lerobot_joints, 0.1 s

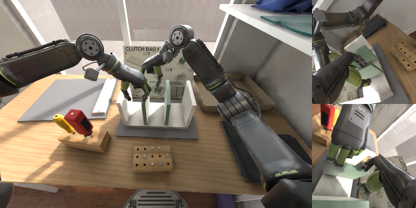R joints 73 10 -44 77 72 -90 -18, 538 22 202, 0 0 -100, 32 95 0, 45, tips 15 17 124, 23 77 125, 6 77 125, -9 41 66, -21 39 60. L joints 98 44 -86 104 114 -64 -27, 436 78 201, 0 -1 -100, -10 99 -1, 44, tips 15 -17 125, 23 -76 125, 6 -76 125, -10 -40 66, -21 -39 59. Torso joints 357. Base. Head 0 47. Camera 100 1 525, 68 0 -73, 0 -100 0
{"right_j1.pos": 73.3, "right_j2.pos": 10.0, "right_j3.pos": -44.0, "right_j4.pos": 76.5, "right_j5.pos": 71.8, "right_j6.pos": -89.6, "right_j7.pos": -17.8, "right_grip.pos": 47, "right_thumb_x.pos": 15.2, "right_thumb_y.pos": 16.8, "right_thumb_z.pos": 124.5, "right_index_x.pos": 23.3, "right_index_y.pos": 76.6, "right_index_z.pos": 125.3, "right_middle_x.pos": 6.1, "right_middle_y.pos": 76.9, "right_middle_z.pos": 124.9, "right_ring_x.pos": -9.5, "right_ring_y.pos": 40.7, "right_ring_z.pos": 65.8, "right_little_x.pos": -21.5, "right_little_y.pos": 38.9, "right_little_z.pos": 59.5, "left_j1.pos": 98.2, "left_j2.pos": 44.4, "left_j3.pos": -85.8, "left_j4.pos": 103.8, "left_j5.pos": 114.0, "left_j6.pos": -63.9, "left_j7.pos": -26.6, "left_grip.pos": 46, "left_thumb_x.pos": 14.6, "left_thumb_y.pos": -16.6, "left_thumb_z.pos": 124.7, "left_index_x.pos": 23.4, "left_index_y.pos": -75.8, "left_index_z.pos": 124.8, "left_middle_x.pos": 6.0, "left_middle_y.pos": -75.7, "left_middle_z.pos": 124.8, "left_ring_x.pos": -9.9, "left_ring_y.pos": -40.0, "left_ring_z.pos": 65.8, "left_little_x.pos": -21.2, "left_little_y.pos": -39.5, "left_little_z.pos": 59.0, "t1.pos": 356.9, "forward.pos": 0.0, "left.pos": 0.0, "turn_left.pos": 0.0, "pan.pos": 0.1, "tilt.pos": 47.2}

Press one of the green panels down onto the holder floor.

{"right_j1.pos": 72.0, "right_j2.pos": 10.1, "right_j3.pos": -44.6, "right_j4.pos": 76.1, "right_j5.pos": 71.2, "right_j6.pos": -89.0, "right_j7.pos": -18.7, "right_grip.pos": 47, "right_thumb_x.pos": 15.2, "right_thumb_y.pos": 16.9, "right_thumb_z.pos": 124.5, "right_index_x.pos": 23.5, "right_index_y.pos": 77.2, "right_index_z.pos": 125.6, "right_middle_x.pos": 6.2, "right_middle_y.pos": 78.1, "right_middle_z.pos": 125.3, "right_ring_x.pos": -9.5, "right_ring_y.pos": 40.7, "right_ring_z.pos": 65.9, "right_little_x.pos": -21.3, "right_little_y.pos": 38.9, "right_little_z.pos": 60.0, "left_j1.pos": 96.7, "left_j2.pos": 44.1, "left_j3.pos": -86.6, "left_j4.pos": 103.6, "left_j5.pos": 112.8, "left_j6.pos": -63.3, "left_j7.pos": -27.2, "left_grip.pos": 48, "left_thumb_x.pos": 14.8, "left_thumb_y.pos": -16.8, "left_thumb_z.pos": 124.6, "left_index_x.pos": 23.6, "left_index_y.pos": -76.9, "left_index_z.pos": 125.3, "left_middle_x.pos": 6.1, "left_middle_y.pos": -76.9, "left_middle_z.pos": 125.4, "left_ring_x.pos": -10.0, "left_ring_y.pos": -39.9, "left_ring_z.pos": 65.7, "left_little_x.pos": -21.4, "left_little_y.pos": -39.5, "left_little_z.pos": 58.3, "t1.pos": 356.3, "forward.pos": -0.2, "left.pos": 0.2, "turn_left.pos": 0.0, "pan.pos": -0.1, "tilt.pos": 47.1}
